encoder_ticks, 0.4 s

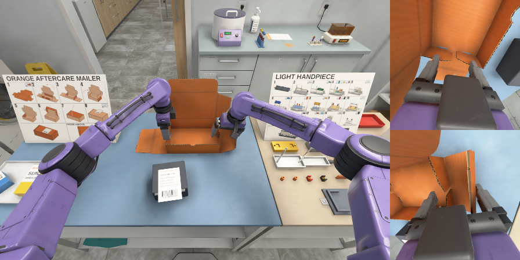R joints 85 33 84 76 -67 -79 65, 612 -130 48, 14 20 -97, 3 -98 -19, 94. L joints 72 19 113 63 -72 -119 -7, 615 121 78, 0 0 -100, -100 -6 0, 74. Torso joints 777. Base. Head 0 49. Camera 124 -2 631, 66 0 -75, 0 -100 0
3013,2419,3003,2916,1284,1149,2789,94,2867,2265,3332,2770,1226,693,1973,74,777,0,0,2048,2049,2602

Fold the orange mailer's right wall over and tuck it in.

3011,2436,3045,2955,1285,1187,2773,94,2857,2261,3331,2759,1212,708,1958,75,774,0,0,2048,2049,2602
